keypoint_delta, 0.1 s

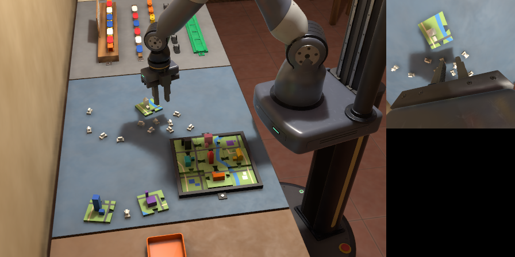R -106 843 1148, 0 100 -1, 86 0 51, 27. Base. Camera 1768, 0 64 76, 100 1 0

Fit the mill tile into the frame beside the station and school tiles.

R459504535500499499497499504 B500500500
